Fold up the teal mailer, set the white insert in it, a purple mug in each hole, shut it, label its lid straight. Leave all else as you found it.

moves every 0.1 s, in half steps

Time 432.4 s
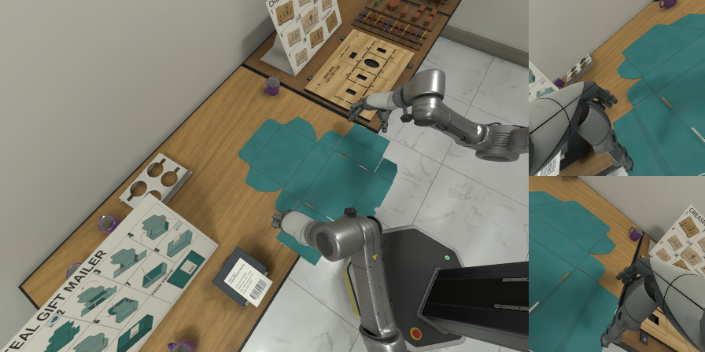C566 R585686382507600493419509558104t509490633i524612635m506613635r489613632e678673351 L518686287507600494581491442103t509510633i525388635m507387636r489387631e569667202

Re433528400
R501498497e451514432
Re477504472
hold
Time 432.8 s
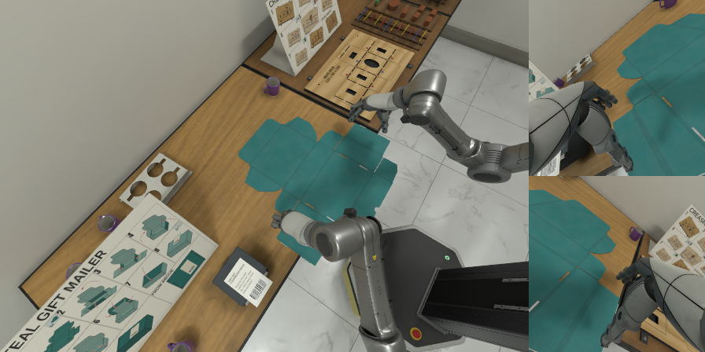C566 R586686381507600494419509558104t509490633i525612635m506613635r489613632e669677336 L518686287507600494581491442103t509510633i525388635m507387636r489387631e569667202

R499496498502500499500
R499498498
hold
Li499500500m499509500r500503500
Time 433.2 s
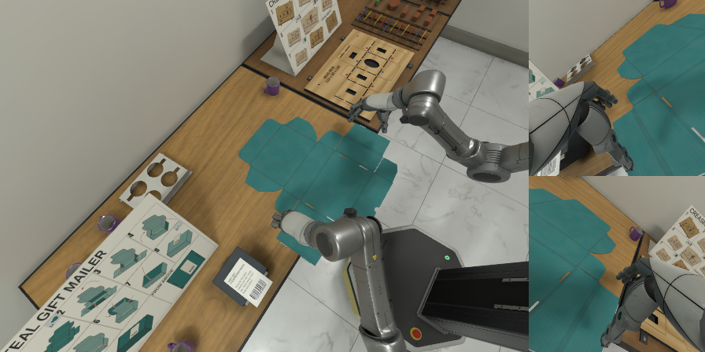C566 R585686381508600495419509558104t509490633i524612635m506613635r489613632e669677336 L518686287507600494581491442103t509510633i525388635m507388636r489387631e569667202

Li496500500m498537491r499527500
Li493500500m499558467r499558481
Li493500500m501549450r500560454
Lm501524459r502536448
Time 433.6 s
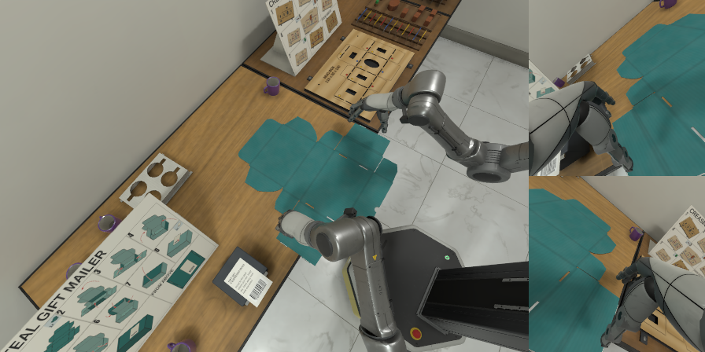C566 R585686381508600495419509558104t509490633i525612635m506613635r489613632e669677336 L518686287507600494581491442074t509510633i517388635m506451593r488453597e569667202

Lr502510466
Lm501501493
Lr500500494
Lr500500496
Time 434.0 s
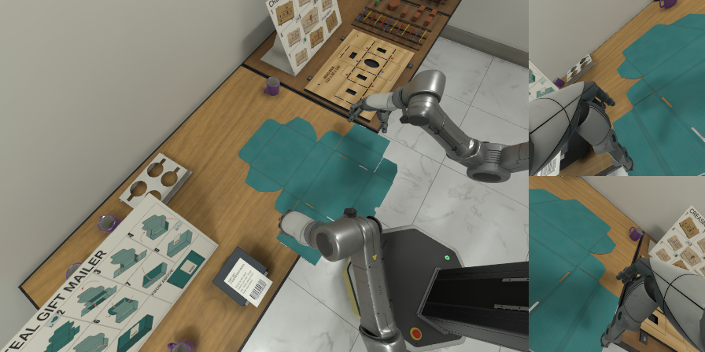C566 R585686381508600495419509558104t509490633i525612635m506613635r489613632e669677336 L518686287507600494581491442072t509510633i516390635m507453580r489457573e569667202

Ri499500500m500491500r500498500
Ri496500500m499468493r499476499
Ri494500499m499445471r499444482
Ri494500499m500449456r500439455
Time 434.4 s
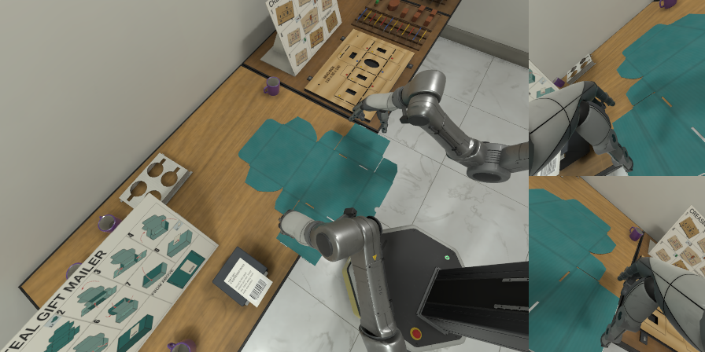C566 R585686381508600495419509558081t509490633i519611635m505564615r487566621e669677336 L518686287507600494581491442072t509510633i516390635m507453580r490457572e569667202

Rm502472457r501462443
Ri498501500r502489462
hold
Rm500500497r500500497
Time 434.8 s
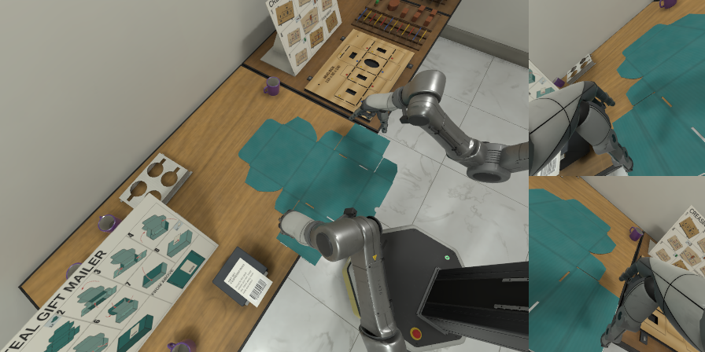C566 R585686381508600495419509558073t509490633i516613634m506547581r489544572e669677336 L518686287507600494581491442072t509510633i516390635m507453580r490457572e569667202

Rr500500499
R501498497t501505501i500498501 L500498500502502499500t501496501i500502501
R497500485501492502500t501508501i500494501e513498516 L496498505507512503500t501493501i500505501
R492504472501484502500t502510500i500492501e527496530 L492498510513522506500t502490500i500508500
R489506462499480503500t502510500i500491500e532494534 L492496513516526506500t502490500i500509500
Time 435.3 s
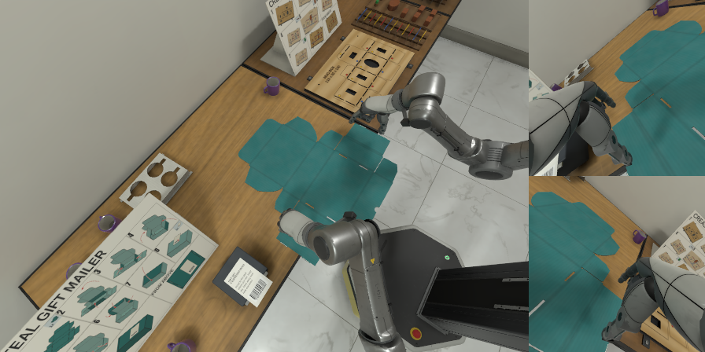C566 R584686378508600496416509553062t510499634i517606635m506547580r489544572e672677339 L517686289505600498576495435061t510502634i516396636m507453580r490457572e568667199

R488508453499476503500t502510499i500491500e528492529 L489496512516528506500t502490499i500509499
R486510449499472503500t502510495i500490498e518496517 L489498512515528505500t502490496i500510496
R486510449499472503500t503510492i500490495 L489498512515526505500t502490493i500510493
R486508449499474503500t503509490i500490492 L489498512516526506500t503491491i500510491
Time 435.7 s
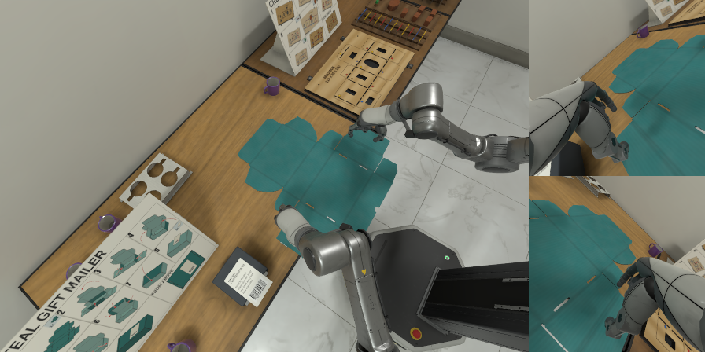C566 R581689368507600498407507536041t513513629i517592633m506547580r489544572e676676343 L514686292502600508561505421040t513488630i517410631m507453580r490457572e566664194

R486508449499474503500t501504495 L489498512516528506500t501496495i500504495
R486508449499472503500t501503497i500496495 L489498512518528505500t501497496i500504495
R486508449498472501500t500500501i500499500 L489500512516528506500t500498501i500502500
R485508450499474503500t500505502i500494500m500500498r500500498 L489500512516528506500t500491501i501509499m500500498r500499498
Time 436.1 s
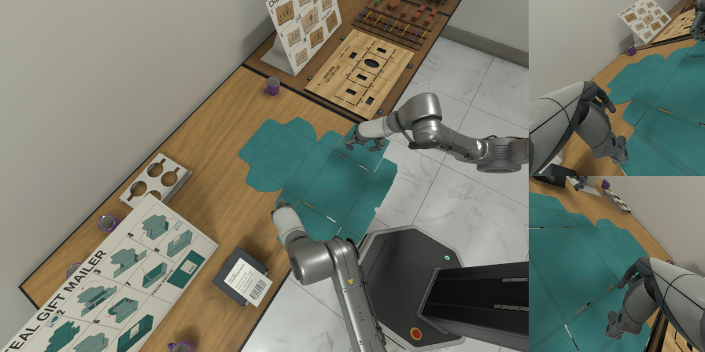C566 R577691357506600499401506516032t514518623i517585626m506547580r489544572e676676342 L512686295500598519542517411031t514482624i517417625m507453580r490457572e563661189

R485510450499474503500t500498501i500498498m501500500r500499500 L489498512516528506500t500500499i500500499m499500500r500499500
R486510449499472503500t500500498i500500498r500500501 L489496512518528505500t499500500i500501499
R487510451499474503500t500506499i501495499m500500499r500500499 L490498514517526504500t500503497i499496499m500500501r500500501
R487518454499476503500t500500499i500500499m499500500r500501500 L489498512515526505500t500501498
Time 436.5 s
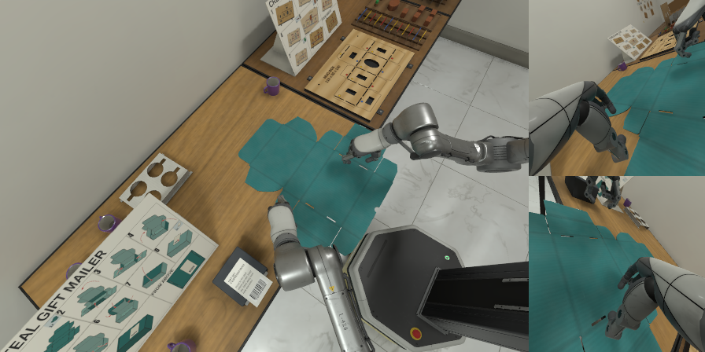C566 R574693346504600501400505496028t515520623i517581625m507547580r489543571e676676342 L509686299501595530522529407028t514481624i517419624m506453580r490456571e557655186

R488526460498478501500t500502500i500498499 L489498512515528505500
R494528476498486501500t500497499i499503499m500500501r500500501 L487498513516528506500
R498528489498494501500 L487498513516528506500
R502526496 L490498514515528505500
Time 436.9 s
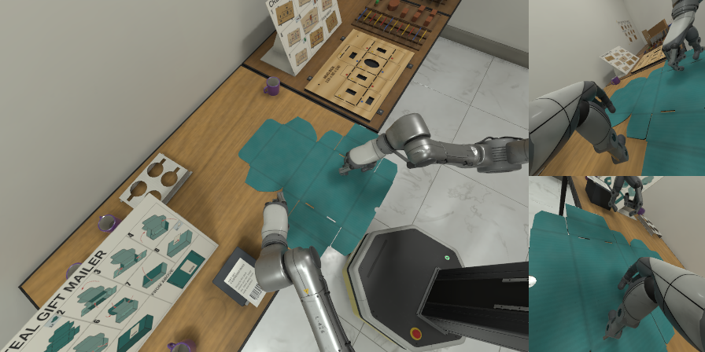C566 R572699340504600501401504484029t515519623i516582624m507547580r489544571e676676342 L506686302504591540501540408030t514481622i516417623m507453580r490456571e550649186

R503522498 L488498515515526505500
R503518501 L488498515515526505500
R501514502 L488498515513528506500
R503514501 L487500513513528506500
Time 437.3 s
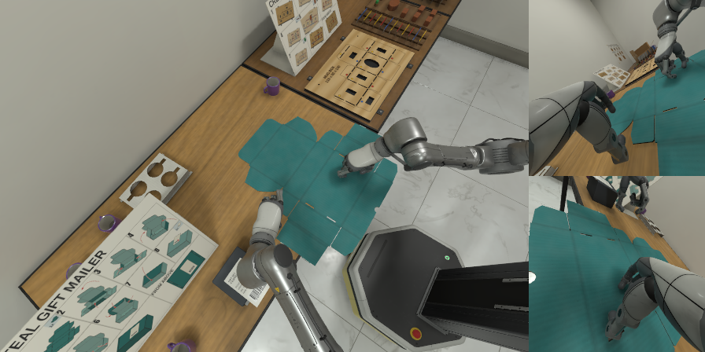C566 R571703340503600500401503484029t514519623i517581622m507547580r489544572e677676341 L503686305510587549481550415030t514481622i516417623m507453580r490456571e546648194

R504518500501500502500i500502501 L488508515513526506500
R506516501503500505500i499503502 L492520513509520503500
R507516500507500507500t500501500 L495528508506514501500
R506516498509500511500 L498518504503506501500
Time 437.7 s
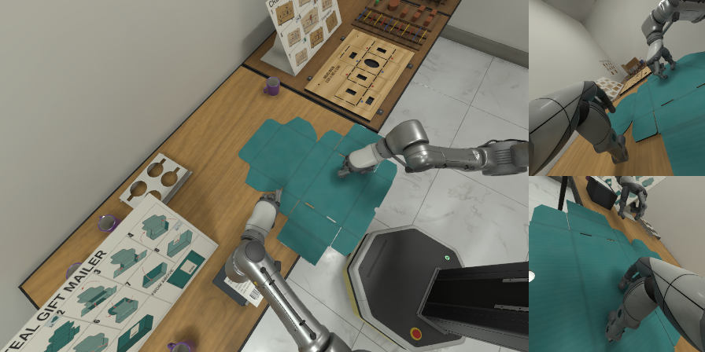C566 R571703340498600503401499484030t514518621i517581622m507547580r489544572e680677340 L501690308516583554467556424030t514481622i516417623m507453580r490456571e544648205

R506516498511500514500t500501501i499504503
R506516498513500516500t500501502
R507516500511500514500i499505503
R506518501509500511500i499505503 L501500502
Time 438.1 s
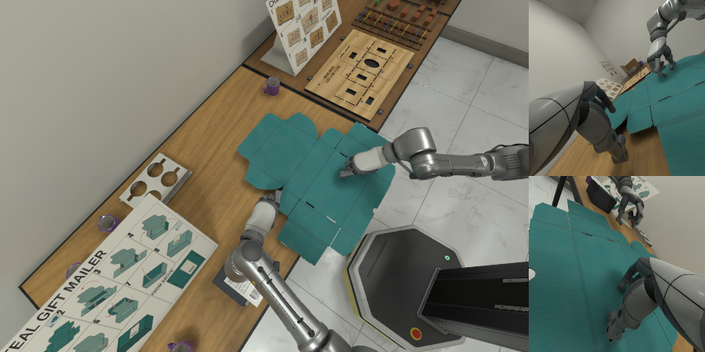C566 R572703339487598512402489483029t515519621i517581623m507547580r489544572e686678336 L501690308516583554466556424030t514481622i516417623m507453580r490456571e544648205

R503518501507500507500i499505503
Rt500500503
Ri499506503
hold
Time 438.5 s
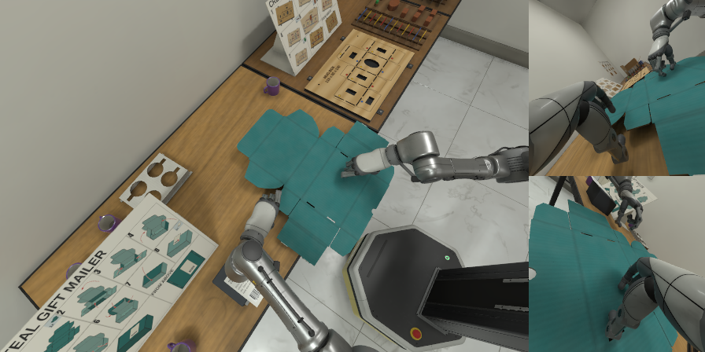C566 R572703339483597515403485482029t515519622i516581623m507547580r489544572e688679335 L501691308516583554466556424030t514481622i516417623m507453580r490456571e544648206

hold
hold
Ri499507503
Ri499507502
L499498503
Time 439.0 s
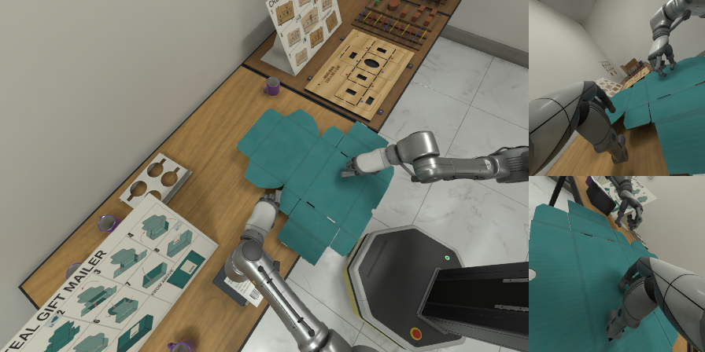C566 R572703339483597515403485482029t515519622i516581623m507547580r489544572e688679335 L501691308516583554466556424030t514481622i516417623m507453580r490456571e544648206

Ri499508502
hold
Rt500499502
hold
Ri499509503 L501508502
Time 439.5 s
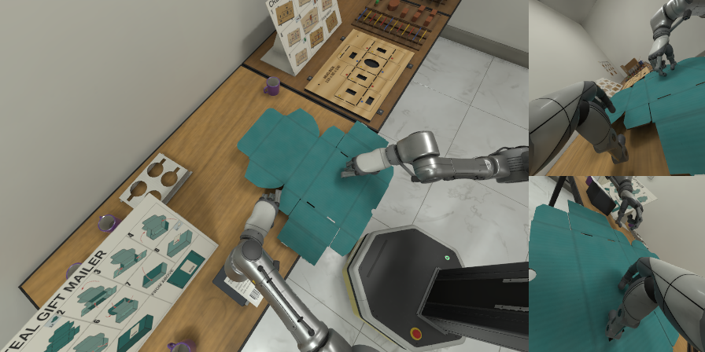C566 R572703339483597515403485482029t515520622i516582623m507547580r489544572e688679335 L501691308516583554466556424030t514481622i516417623m507453580r490456571e544648206

L503524505498500497500
Rt500498501 L506532513497500495500
L509530518495500496500
L516522525
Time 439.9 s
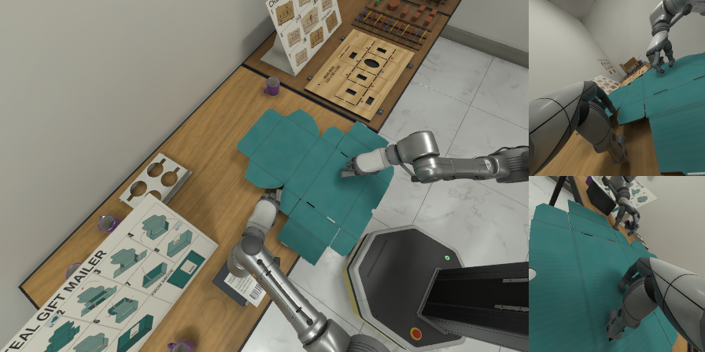C566 R572703339483597515403486482029t515519622i517582623m507547580r489544572e688679335 L503697311518584552468555423030t514481622i516417623m507453580r490456571e545650210

Ri498510503 L521510529
Rt499498502 L525500531500500500500e502504511
L524498530e501502509
Rt499497502 L516492521
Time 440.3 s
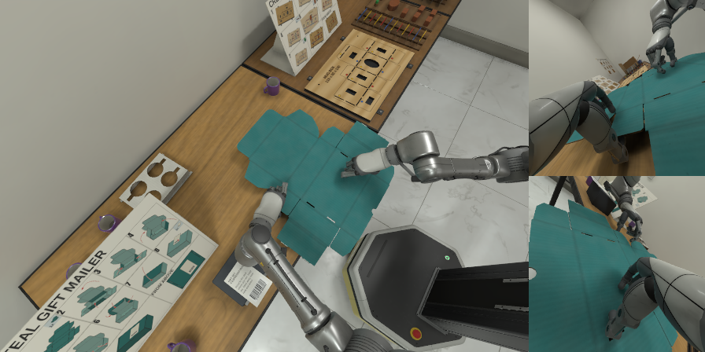C566 R572703339483597515403485482029t515519622i516582623m507547580r489544572e688678335 L508697318519584552468555423030t514481622i516417623m507453580r490456571e545651213

Ri498510502 L510484508
Ri498511502 L506480498499502503500
L505480497498502504500
R499518503498502497500 L504480500495502503500
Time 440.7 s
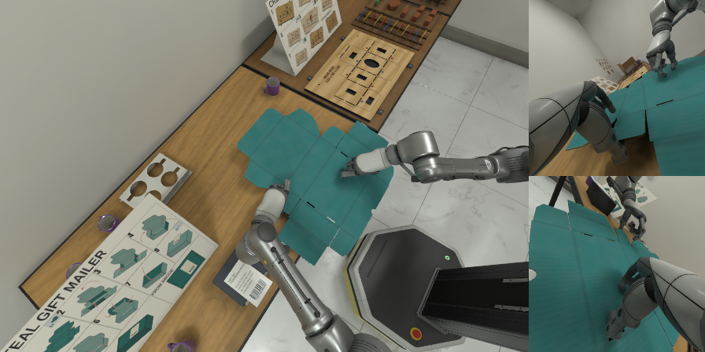C566 R572703339483597514403485483029t515519622i516582623m507547580r489544572e688678335 L509693318517585550466553422030t514482622i516417623m507453580r490456571e545650211

R499516503495502492500i498511503 L507480503491504501500
R498516504491500487500t499496502 L507480510489506498500
R498516504491500482500 L508482516488506496500t500499500
R499518503490502480500i498512503 L511484521486506497500
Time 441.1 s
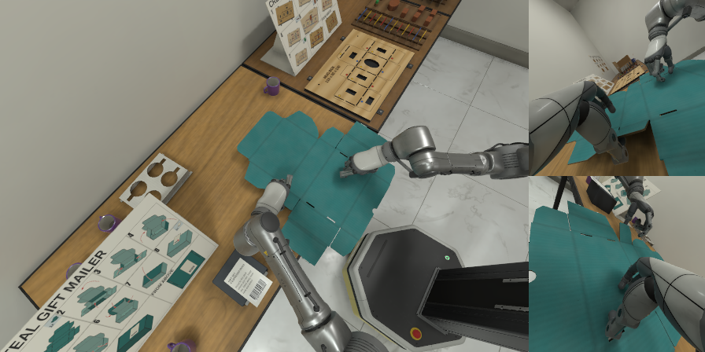C566 R571703339491599508402493483029t514519623i517582623m507547580r489544572e684678337 L510690320520588542464547419030t514482622i516417623m507453580r490456571e542647212

R499518503488502482500 L514488525483506496500
R499518503489500483500i498512504 L517490530484506498500
R501518502492500484500t499496501i498513504 L521492532485506503500t500498499
R501518502495500489500 L525492531487508506500
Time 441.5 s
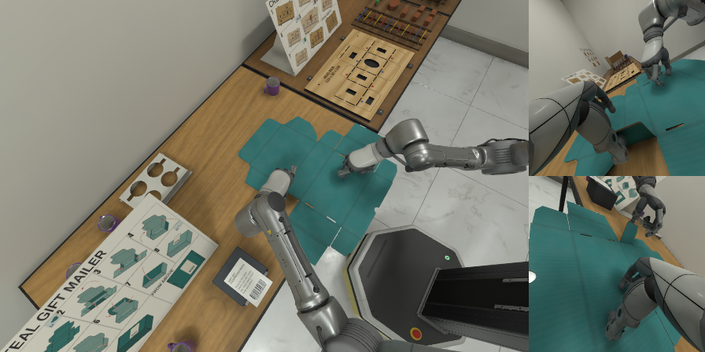C566 R571703339501600501401501484029t514519623i517582623m507547580r489544572e679677341 L514688325522593531460537416030t514482622i516417623m507453580r490456571e539643219

R503518501 L528490532491508508500
Ri498514504 L531494533492506510500
L531500533493506512500
R503518501501500494500 L532506534493506512500
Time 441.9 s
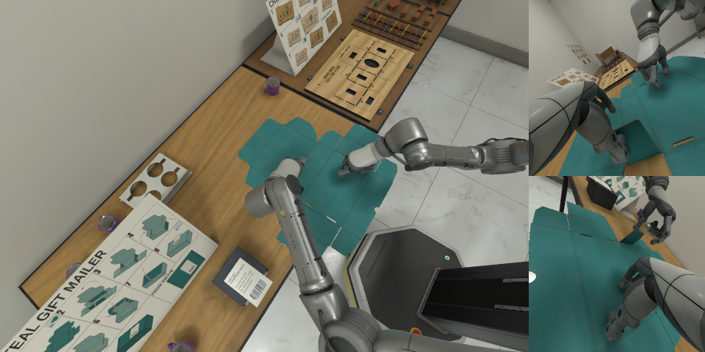C566 R571703339501600500401501484030t514519623i516582623m507547580r489544572e678677341 L520688332517596524453529417029t515481622i516417623m507453580r490456571e538642224

Ri498514504 L529514534492506513500
Rt500497500i498515504 L525520531493506512500
L522522526495506510500t500499501
L519522521495504510500
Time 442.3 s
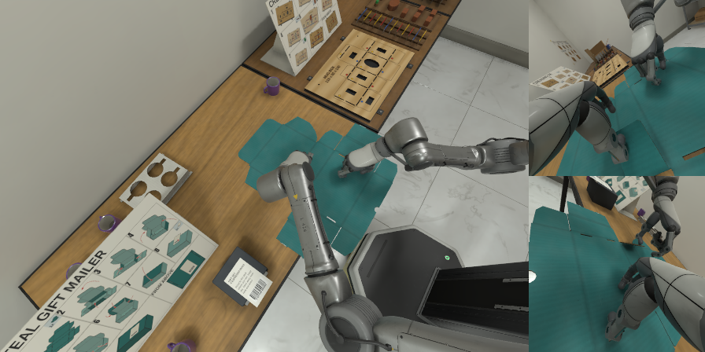C566 R571703339501600500401501484032t514517623i517582623m507547580r489544572e678676341 L525692339510598518447521418029t515481622i516417623m507453580r490456571e539642231

L515520516495504508500e501496521
L509518511496502505500
Rt500500499i498516504 L507514507
Rt500501500 L505508504499500503500
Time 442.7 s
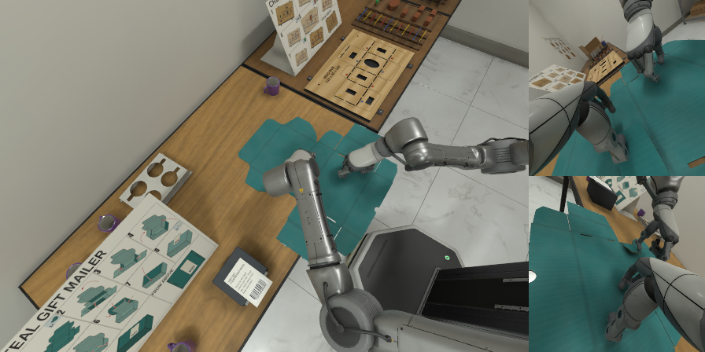C566 R571703340501600500401501484032t514516622i517582623m507547580r489544572e678676341 L527696341507599516445517418029t515481623i516417623m507453580r490456571e540641234

hold
Rt500502500 L500486500
R503518501 L500464500t500500499
Ri497516504 L505442497502498499500
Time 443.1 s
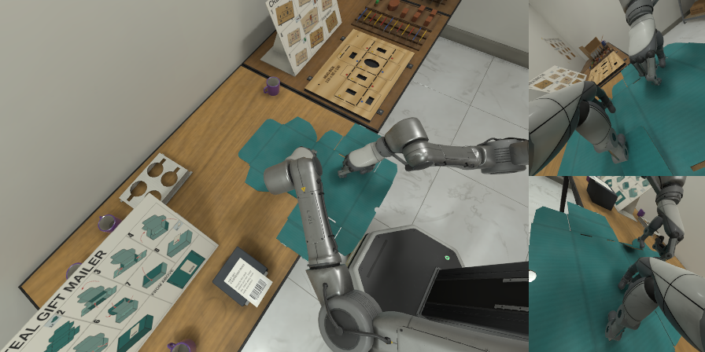C566 R571703340501600500401501484030t514518622i517582623m507547580r489544572e678676341 L527691341506599516445516418029t515481622i516417623m507453580r490456571e539641233

L512426490503494498500
R503506501501500494500 L530442476508486497500t500501500
R501488502501496494500 L552478459513474499500
R495482503500486496500i498513502 L566504448517468496500
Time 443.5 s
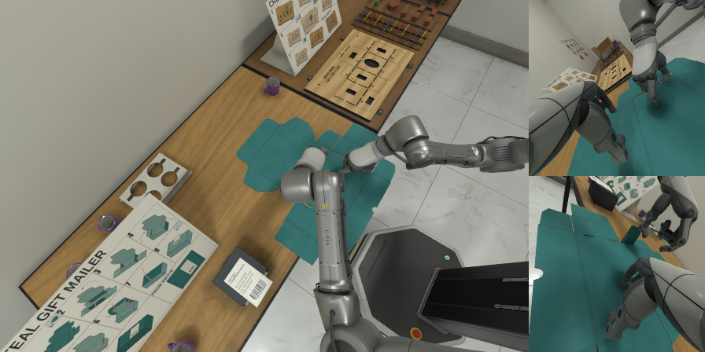C566 R571701340502600500402502481037t514518622i514596627m507547580r489544572e678676342 L535682335504597524458523412029t515481622i516417623m507453580r490456571e539643220

R492488505501474497500i500502499e479484537 L572508446518468495500
R491496508500466500500i502489497e481480544 L575510447518468498500
R491500508498462501500i502487497 L575512447518466498500
R490502511498462501500i501490498 L575514447518466495500
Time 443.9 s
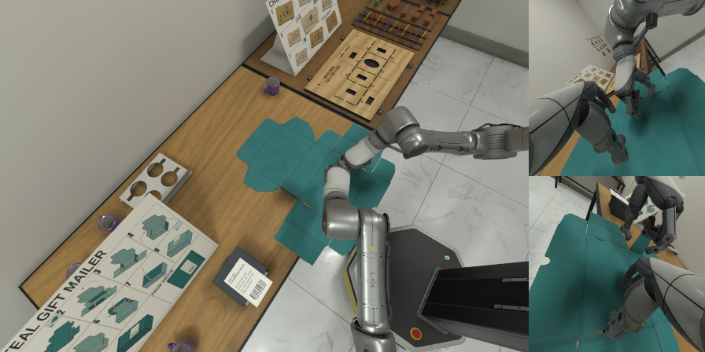C566 R569701341502600501410502456031t514519622i516586624m507547580r489544572e674672351 L551684324498593537481536408029t515481622i516417623m507453580r490456571e558660201

R490502511498464501500 L573516448518466498500
R489502509498464501500i500498500 L573516448518466498500e675572451
R489502509498462501500 L575516447518466498500e690558458
R489500509498462504500 L573516448518466498500
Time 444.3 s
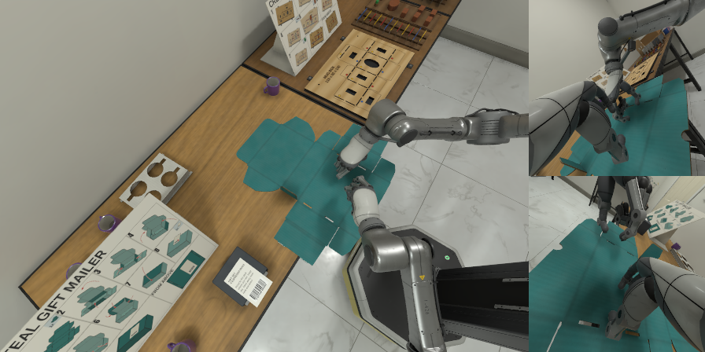C566 R566702343501600501427501432030t514518622i516583624m507547580r489544572e668666361 L566686313490587548505548413030t514481622i516417623m507453580r490456571e594675189

R489502509498464504500 L573516448518466498500
R491506508498470501500 L573516448516464499500
R494512506500480500500 L574520449515464497500
R498514504500490500500 L561536458513472499500
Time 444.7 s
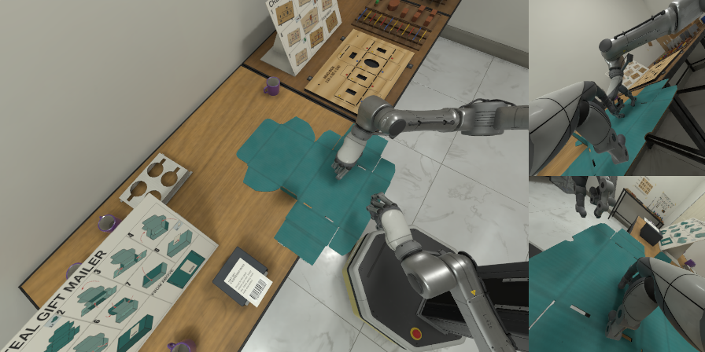C566 R564703345499600500441499419030t514519622i516582623m507547580r489544572e663662367 L581689303479581554528558424030t514481622i516417623m507453580r490456571e639674184

R501518502 L543558470509480499500
R500522500 L524566485504488500500
L508562495
L500542500500498500500
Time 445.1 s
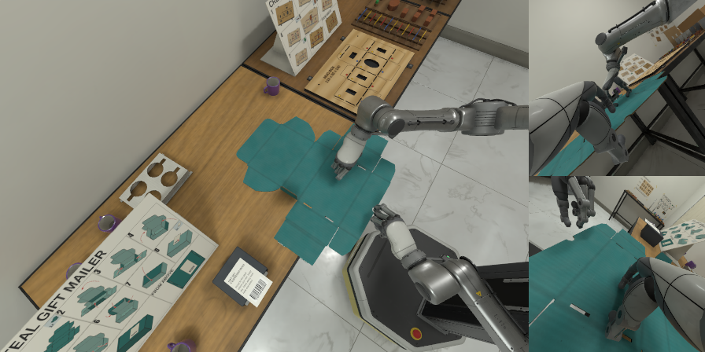C566 R564703345499600499442499419031t514518621i517582622m507547580r489544572e662661367 L585702300474579555533561428030t514481622i516417623m507453580r490456571e654669184

Rt500501502 L498518501
Ri500501502
hold
Rt500501503i499501503
Le488502493
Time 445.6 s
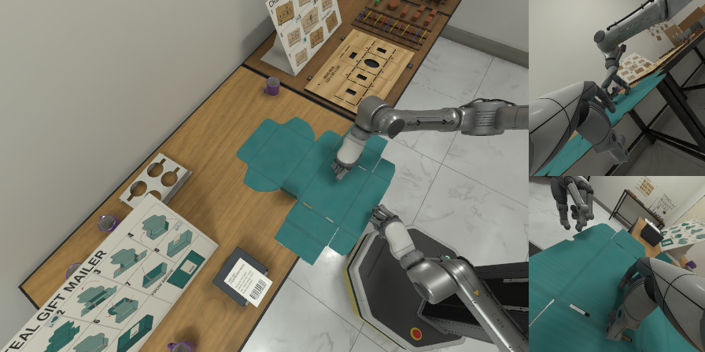C566 R564703345499600500442499419030t514518621i517582622m507547580r489544572e662661367 L585703300474579555533561428030t514481622i516417623m507453580r490456571e655669184

Le475504483
Rt500502502 Le468504480
Ri499502502 Le466504481
L498500501e466504481
